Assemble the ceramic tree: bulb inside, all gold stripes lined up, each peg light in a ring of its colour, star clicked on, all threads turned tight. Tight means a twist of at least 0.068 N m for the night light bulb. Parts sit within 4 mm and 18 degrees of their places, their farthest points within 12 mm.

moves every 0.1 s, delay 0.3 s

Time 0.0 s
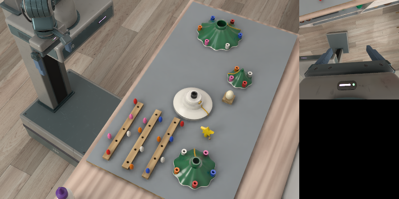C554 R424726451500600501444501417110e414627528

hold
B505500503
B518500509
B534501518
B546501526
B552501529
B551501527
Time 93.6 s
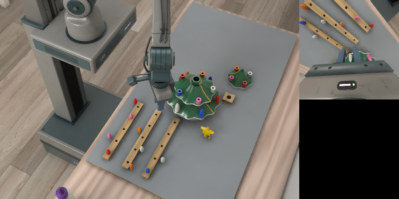C554 R506760431500600500468499595023e501654505

R483519488500493500500
R492511495
R498504499
R500501500
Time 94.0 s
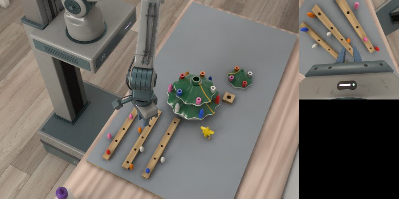C554 R493771422500600501447499585023e498658490

hold
hold
R500509500
R500518500e507511494
R499520500
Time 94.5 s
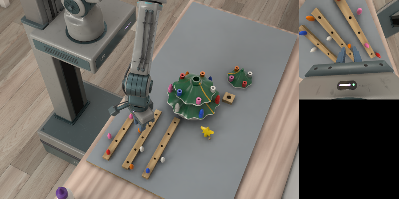C554 R491774421500600501446499584023e498659487

R500514500
R500507501
R500502500
hold
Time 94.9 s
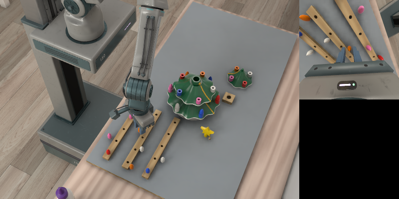C554 R491780421500600501446499584023e500663485

R500500500500500500486
hold
hold
hold
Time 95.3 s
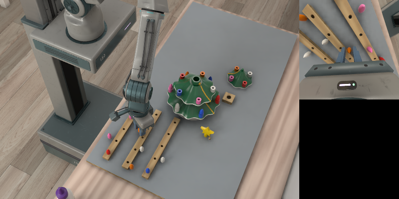C554 R491782421500600501446499584023e500664484

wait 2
R500493500
R501485501
R507476508500498500500
R515471516500495500500
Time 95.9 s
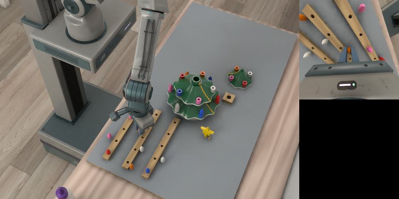C554 R491782421500600501446499584012e500663485

R523468524500492500500
R528468529500489501500
R530470531500486501500
R529472530500483500500
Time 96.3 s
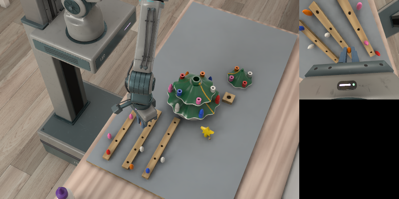C554 R495771425500600501441499581012e498655495

R527474528501482500500
R526476526501482500500
R527479525500482500500e491490523
R527480525500482500500e492491521
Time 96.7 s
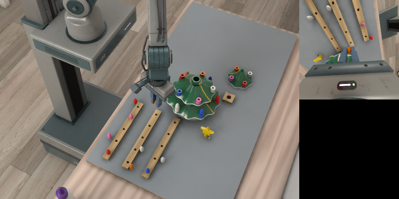C554 R507760437499600500427499568012e495649506

R528482524500482500500e493493517
R530484524500482500500
R534487524500482500500
R539490524500482500500
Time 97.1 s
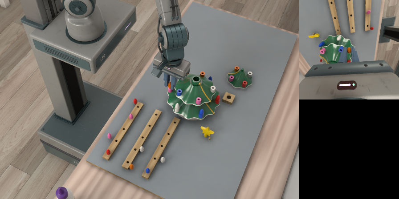C554 R519749449499600500410499543012e490643518

R541496523501484500500
R540501520501487500500
R531505513500492499500
R518507508
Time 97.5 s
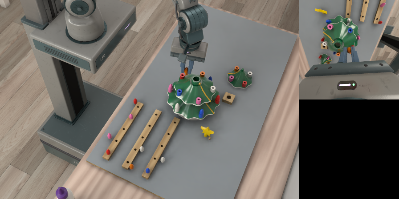C554 R532744458499600500402499521012e490643522

R507505503500499500500
hold
hold
R500499500
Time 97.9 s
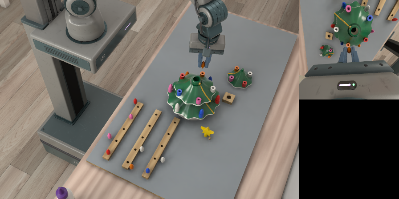C554 R546746465499600500400499508012e495646524

R500501500
R500508500
R500515500500500499500
R500517500
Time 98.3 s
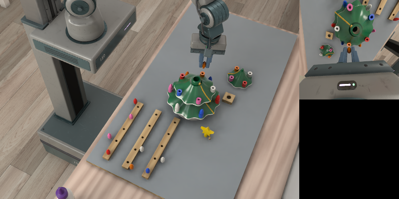C554 R546746465499600500400499507012e496647524

R500516500
R500513500
R500509500
R499504500
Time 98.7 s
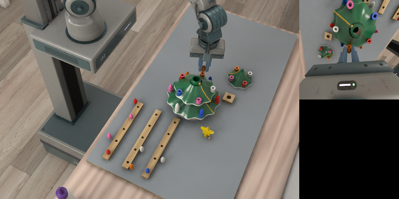C554 R546752465500600500400500507012e497648523

hold
R500500500
hold
hold
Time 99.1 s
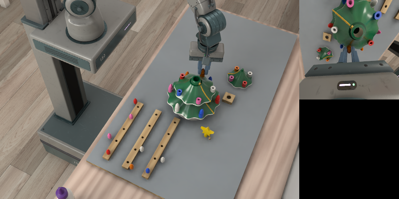C554 R546756465500600500400500507012e499650522

hold
R500500500500500500510
hold
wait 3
R499499500
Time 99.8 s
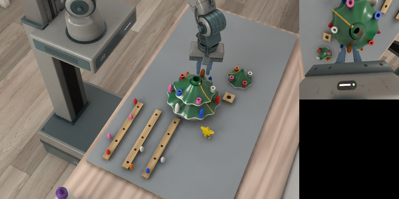C554 R546756465500600500400500507022e499650522

R499494500
R500486500
R498480495e495495502
R494476487
R488479476500498500500
R480486462500496501500
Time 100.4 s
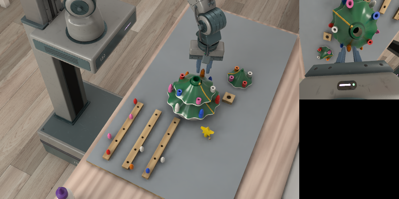C554 R546752465500600500400500507022e497648523

R477495454501494500500
R476503451500492500500
R476510452500492500500
R477515454500491500500
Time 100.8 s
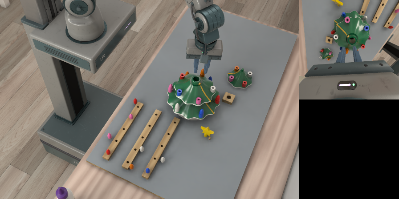C554 R541744455499600500400499505022e495646518

R478520455500491500500
R478522455500491500500e506518466
R478524456499491500500
R479525457499492500500
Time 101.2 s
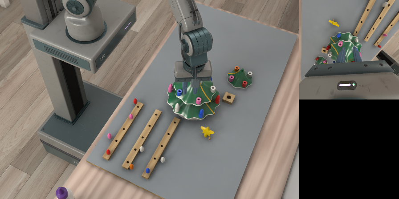C554 R531748435499600501400499492022e495650504

R479525457500493500500
R479525457500493500500
R480526459499494499500
R481525461499495499500
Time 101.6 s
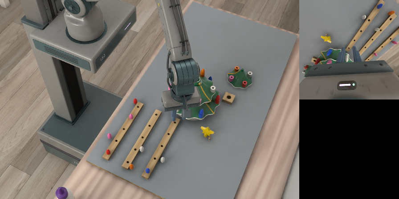C554 R522758416499600501402499479022e497658488

R484522469500497500500
R490517480
R496510491
R499503497
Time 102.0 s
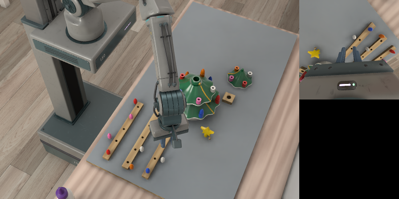C554 R513769398500600501405500470022e495668472

hold
R500500500
hold
R500505500
